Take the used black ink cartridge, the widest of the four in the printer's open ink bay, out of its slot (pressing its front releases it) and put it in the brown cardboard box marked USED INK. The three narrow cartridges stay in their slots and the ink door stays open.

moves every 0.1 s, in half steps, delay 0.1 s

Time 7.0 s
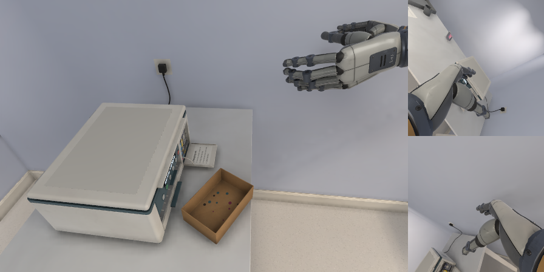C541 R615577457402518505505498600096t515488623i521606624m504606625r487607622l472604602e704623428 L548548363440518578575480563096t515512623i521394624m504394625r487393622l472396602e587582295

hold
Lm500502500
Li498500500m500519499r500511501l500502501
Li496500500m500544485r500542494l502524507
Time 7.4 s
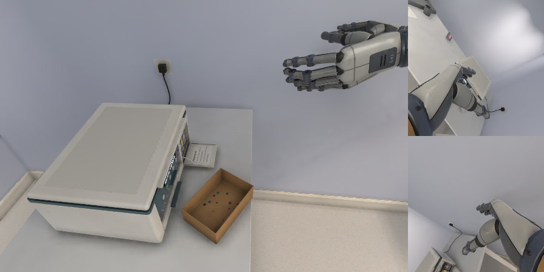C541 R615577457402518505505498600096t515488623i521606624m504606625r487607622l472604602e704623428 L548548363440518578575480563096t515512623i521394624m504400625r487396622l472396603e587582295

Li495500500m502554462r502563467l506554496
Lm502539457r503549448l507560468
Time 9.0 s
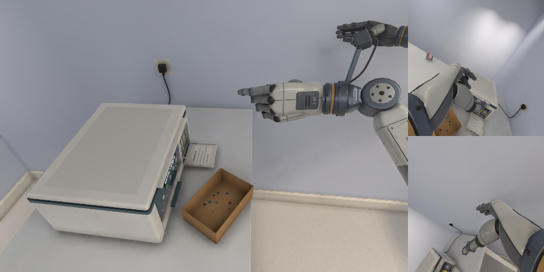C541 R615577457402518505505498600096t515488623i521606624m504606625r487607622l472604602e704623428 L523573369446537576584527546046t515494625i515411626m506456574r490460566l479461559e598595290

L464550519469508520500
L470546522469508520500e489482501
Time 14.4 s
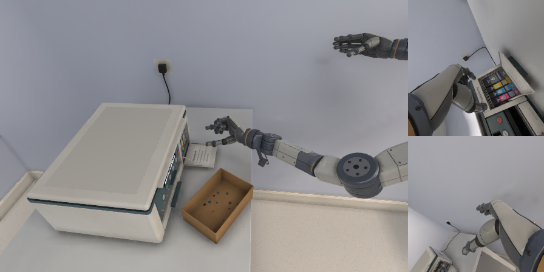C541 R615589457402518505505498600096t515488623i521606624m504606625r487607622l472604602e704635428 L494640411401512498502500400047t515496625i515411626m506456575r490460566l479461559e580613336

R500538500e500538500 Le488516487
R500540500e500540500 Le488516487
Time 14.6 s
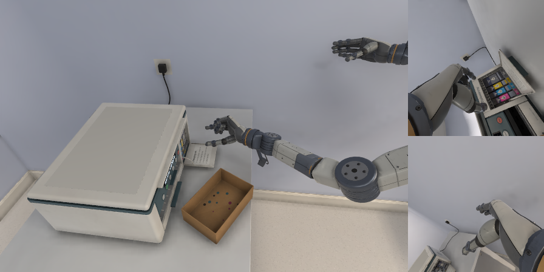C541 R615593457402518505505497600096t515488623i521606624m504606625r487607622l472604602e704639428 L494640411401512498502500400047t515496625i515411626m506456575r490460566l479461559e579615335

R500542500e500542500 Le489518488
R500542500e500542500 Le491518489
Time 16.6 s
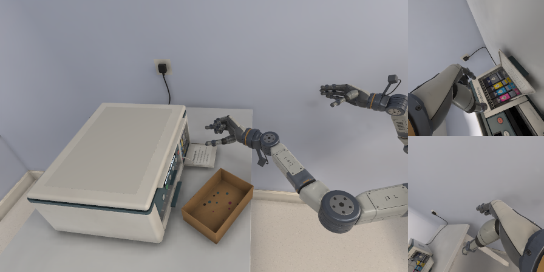C541 R615637457402518505505498600096t515488623i521606624m504606625r487607622l472604602e704684428 L494640411401512498502500400047t515496625i515411626m506456575r490460566l479461559e572637329

R500524500e500524500 Le499514502
R500522500e501522498 Le500514500
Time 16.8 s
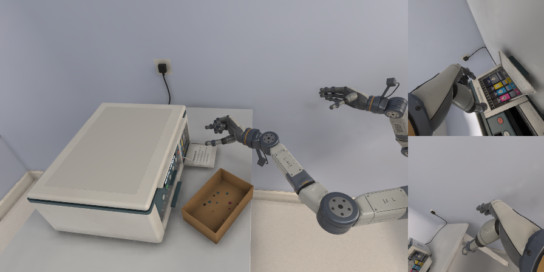C541 R615640457402518505505498600096t515488623i521606624m504606625r487607622l472604602e704686428 L494640411401512498502501400047t515496625i515411626m506456575r490460566l479461559e572638329

R500520500e501518498 L500502500e500512500
R500516500e502514501 Le500510500
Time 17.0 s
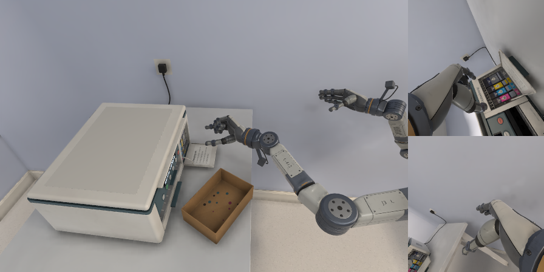C541 R615642457402518505505498600096t515488623i521606624m504606625r487607622l472604602e704688428 L494640411401512498502500400047t515496625i515411626m506456575r490460566l479461559e572640329

R500512500e502512501
R500508500e500508500
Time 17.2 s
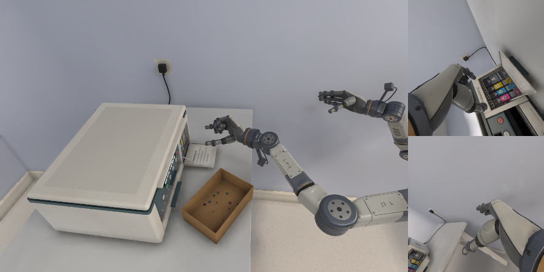C541 R615644457402518505505498600096t515488623i521606624m504606625r487607622l472604602e704690428 L494640411401512498502500400047t515496625i515411626m506456575r490460566l479461559e572641329

hold
hold
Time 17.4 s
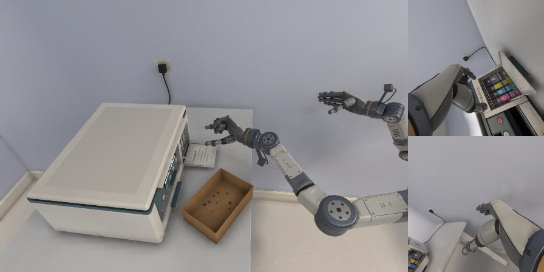C541 R615644457402518505505497600096t515488623i521606624m504606625r487607622l472604602e704690428 L494640411401512498502500400047t515496625i515411626m506456575r490460566l479461559e572641329

hold
L480508501498502499500
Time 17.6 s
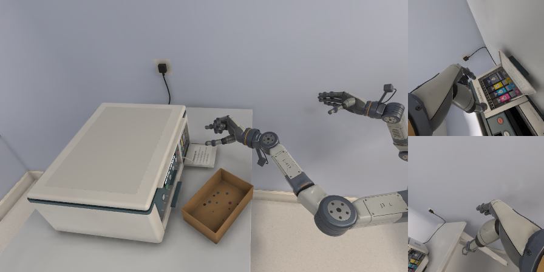C541 R615644457402518505505498600096t515488623i521606624m504606625r487607622l472604602e704690428 L494640411401512498502500400047t515496625i515411626m506456575r490460566l479461559e572641330

L460516503
L452520503
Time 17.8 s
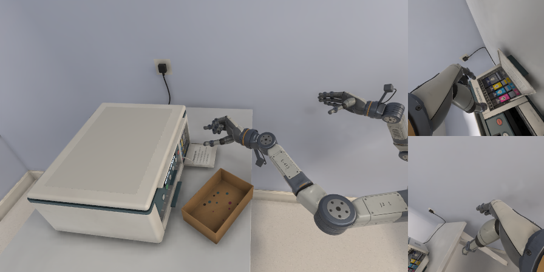C541 R615644457402518505505498600096t515488623i521606624m504606625r487607622l472604602e704690428 L490642412401513498502500400047t515496625i515411626m506456575r490460566l479461559e572641332

L454520504
L452518503
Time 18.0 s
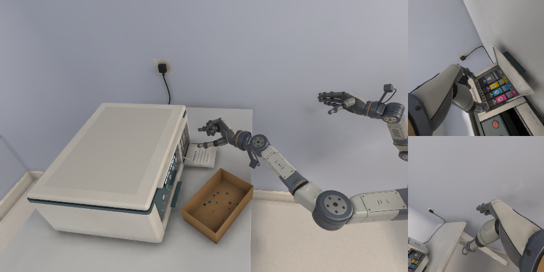C541 R615644457402518505505498600096t515488623i521606624m504606625r487607622l472604602e704690428 L485644412401513498501500400047t515496625i515411626m506456575r490460566l479461559e572641335

L452518503
L459512504
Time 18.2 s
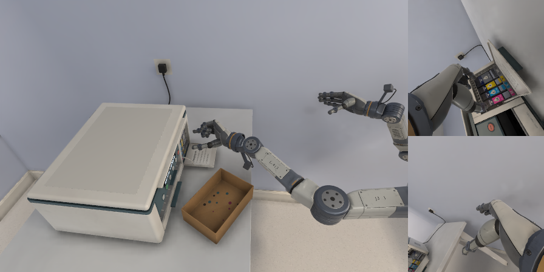C541 R615644457402518505505498600096t515488623i521606624m504606625r487607622l472604602e704690428 L480646412401513499501500400047t515496625i515411626m506456575r490460566l479461559e572641340

L466506505
L473502506
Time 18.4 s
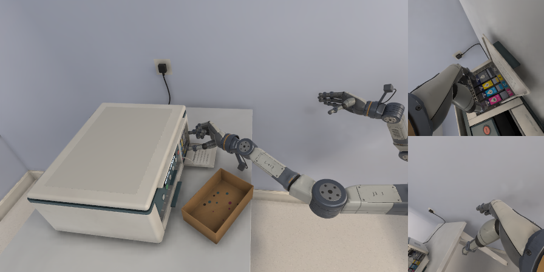C541 R615644457402518505505498600096t515488623i521606624m504606625r487607622l472604602e704690428 L476647413401513499501500400047t515496625i515411626m506456575r490460566l479461559e572639344

L480500504
L485502502
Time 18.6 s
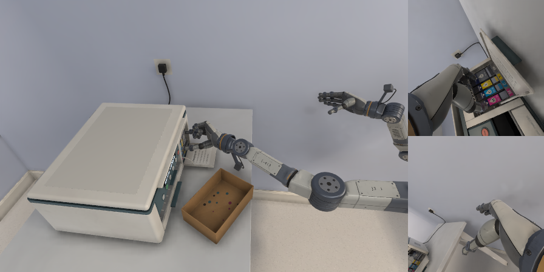C541 R615644457402518505505498600096t515488623i521606624m504606625r487607622l472604602e704690428 L474647413401513499501500400047t515496625i515411626m506456575r490460566l479461559e573638347

L486502504498500499500
L490508505
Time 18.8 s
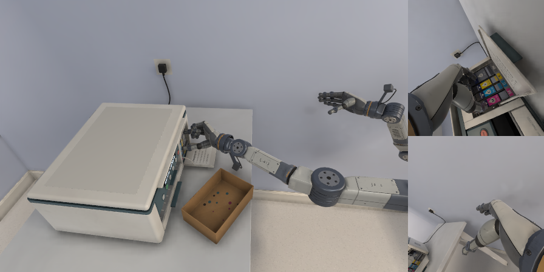C541 R616644457402518505505498600096t515488623i521606624m504606625r487607622l472604602e704690428 L473647414401513499501500400047t515496625i515412626m506456575r490460566l479461559e573636350

Re502500501 L487502499e507474528
L488500495e507476522
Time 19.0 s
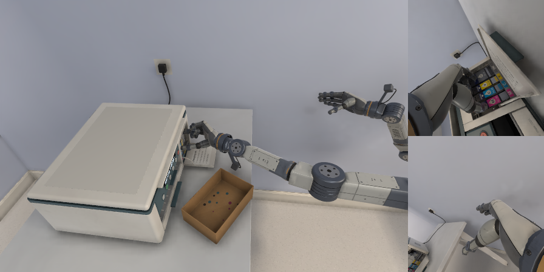C541 R616644457402518505505498600096t515488623i521606624m504606625r487607622l472604602e704690428 L472647414401513500500499400047t515496625i514412626m506456575r490460566l479461559e574634353

Li501498500
L491496492
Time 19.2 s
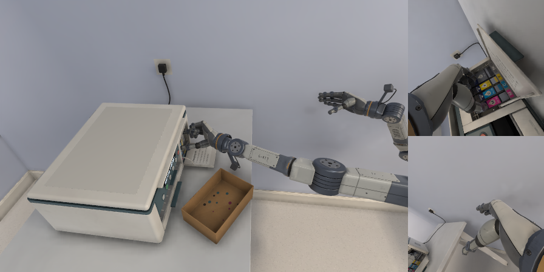C541 R616644457402518505505497600096t515488623i521606624m504606625r487607622l472604602e704690428 L472646414401512500500499400047t515496625i516412626m506456575r490460566l479461559e574632354

Li499497500
hold
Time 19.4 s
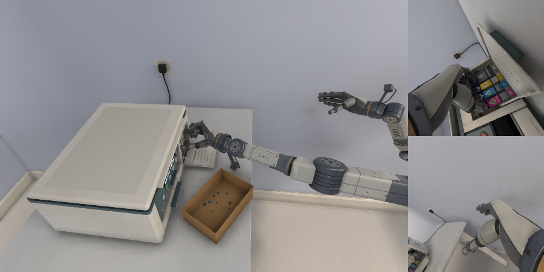C541 R616644457402518505505498600096t515488623i521606624m504606625r487607622l472604602e704690428 L472646414401512501499499400047t515496625i517412626m506456575r490460566l479461559e574631354

Li498497500
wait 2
Li497497499
hold
Li497497499
hold
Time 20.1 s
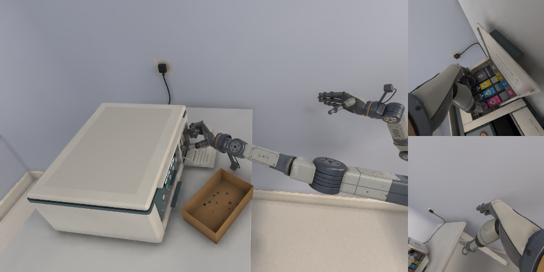C541 R616644457402518505505498600096t515488623i521606624m504606625r487607622l472604602e704690428 L472646414401512500499499400047t515496625i515410625m506456575r490460566l479461559e574631354

hold
L511506494t500494500i499508501e491512465
L529504491t500489500i500514501e486520431
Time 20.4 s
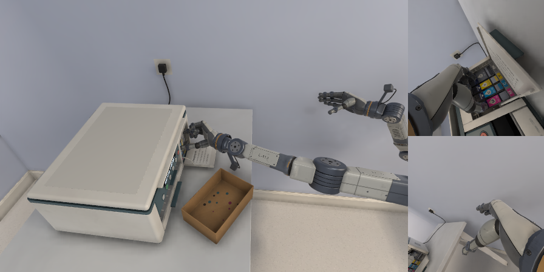C541 R616644457402518505505498600096t515488623i521606624m504606625r487607622l472604602e704690428 L472646414401513500499499400047t515495625i514410625m506456575r490460566l479461559e574631353

L541492496503498503500t500489500
L539472510505506507500t500490500i501511500
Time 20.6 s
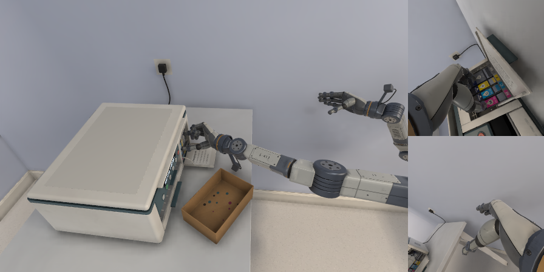C541 R615644457402518505505498600096t515488623i521606624m504606625r487607622l472604602e704690428 L474650414401515500500497400035t515488625i514420626m506456575r490460566l479461559e572633345

L526478531505516504500t499491500
L512500547500522500500t500496499i501510498m500500499
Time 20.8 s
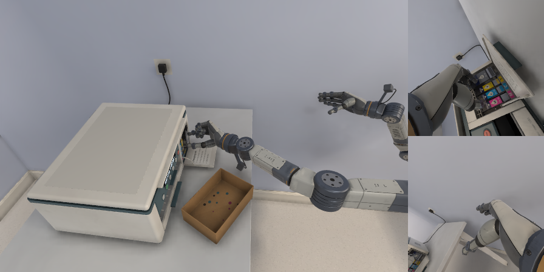C541 R616644457402518505505497600096t515488623i521606624m504606625r487607622l472604602e704690428 L478646415401513504496500400027t515482625i515426626m506456574r490460566l479461559e572633344

L506498542500520500500t500499500i500502500m500501500
L501496523t501495499i501507499m500500499
